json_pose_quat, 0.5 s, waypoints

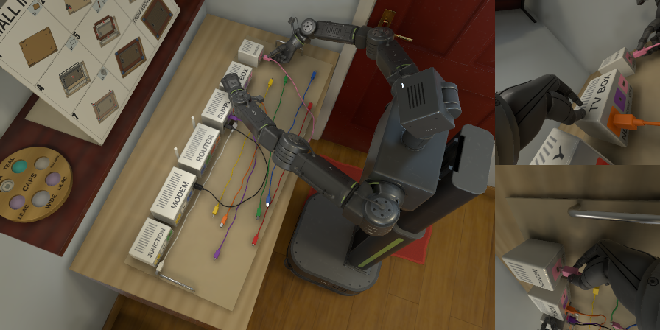R 586 -417 50, 67 74 -5, -2 -5 -100, 2, tips 13 30 104, 14 51 106, 6 38 52, -8 37 47, -18 35 43. L 665 -203 95, 30 -36 -88, -56 68 -47, 0, tips 12 -32 103, 13 -51 106, 5 -36 62, -8 -34 56, -18 -33 50. Base. Camera 297 655 1397, 13 -39 -91, -93 -37 3
{"right": {"position": [0.586, -0.417, 0.050], "rotation": [0.640, -0.678, 0.257, -0.254], "gripper": 0.002, "thumb": [0.013, 0.030, 0.104], "index": [0.014, 0.051, 0.106], "middle": [0.006, 0.038, 0.052], "ring": [-0.008, 0.037, 0.047], "little": [-0.018, 0.035, 0.043]}, "left": {"position": [0.665, -0.203, 0.095], "rotation": [0.085, -0.327, 0.913, -0.229], "gripper": 0.000, "thumb": [0.012, -0.032, 0.103], "index": [0.013, -0.051, 0.106], "middle": [0.005, -0.036, 0.062], "ring": [-0.008, -0.034, 0.056], "little": [-0.018, -0.033, 0.050]}, "base": [0.000, 0.000, 0.000]}

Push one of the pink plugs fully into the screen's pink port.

{"right": {"position": [0.597, -0.419, 0.048], "rotation": [0.640, -0.679, 0.257, -0.253], "gripper": 0.000, "thumb": [0.015, 0.042, 0.100], "index": [0.015, 0.037, 0.101], "ring": [-0.009, 0.036, 0.047], "little": [-0.018, 0.035, 0.044]}, "left": {"position": [0.664, -0.207, 0.082], "rotation": [0.082, -0.328, 0.913, -0.229], "gripper": 0.020, "thumb": [0.020, -0.010, 0.107], "index": [0.013, -0.052, 0.106], "little": [-0.017, -0.033, 0.050]}}
